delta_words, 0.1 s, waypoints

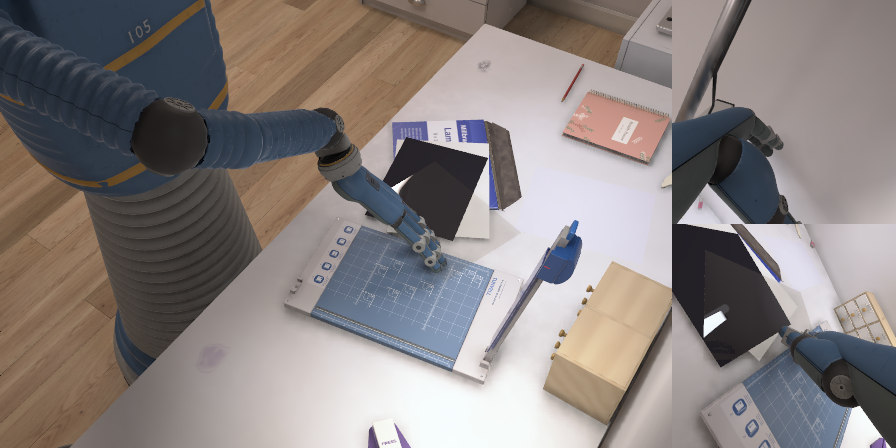R -18 1237 948, -26 93 -26, 96 23 -15, 46, tips 93 165 118, 49 229 153, 7 245 162, -30 231 155. L 308 462 1057, 15 42 -90, -99 6 -13, 154, tips 26 17 196, 37 -167 198, 7 -168 200, -22 -169 194. Camera 1275, -5 77 64, 100 6 0

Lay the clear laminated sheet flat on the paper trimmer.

R right 17 down 2 near 29 ccw 5 tipleft 2 close 1t500500500i499498503m503498502 L right 0 tipaway 0
